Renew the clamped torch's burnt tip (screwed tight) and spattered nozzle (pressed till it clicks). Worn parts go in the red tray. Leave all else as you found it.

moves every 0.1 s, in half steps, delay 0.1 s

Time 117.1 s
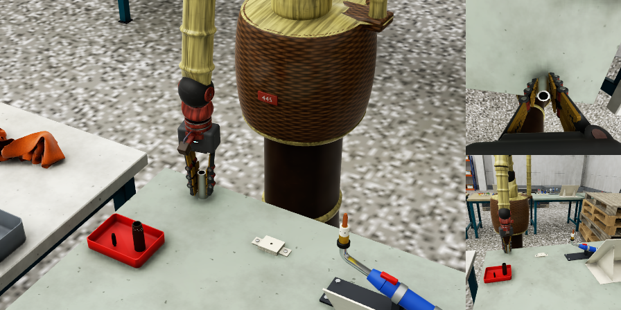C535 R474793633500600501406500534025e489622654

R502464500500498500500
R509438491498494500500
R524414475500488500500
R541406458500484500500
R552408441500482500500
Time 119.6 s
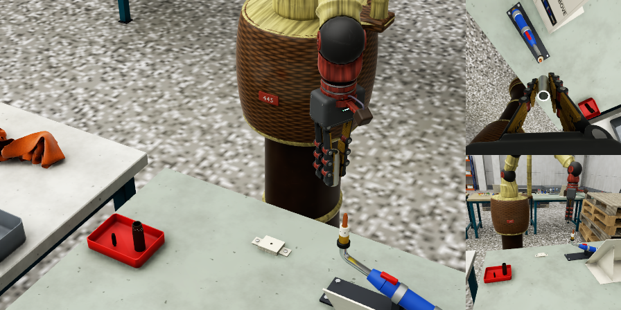C535 R548726548499600501416500446025e544601640

R524552477
R507544495
R499528506498500500500
R497510506
Re502508484
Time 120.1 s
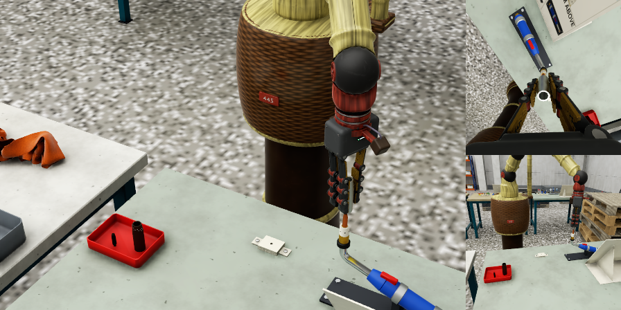C535 R550735546500600500417500444025e545608635

hold
hold
hold
hold
hold
R499494506
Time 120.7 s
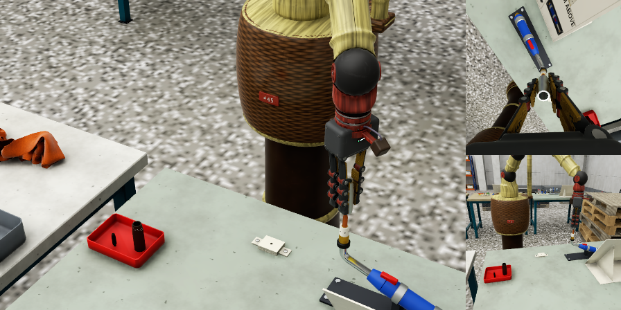C535 R550735545500600500417500444025e545608635

R499494508
hold
hold
hold
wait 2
R499494504
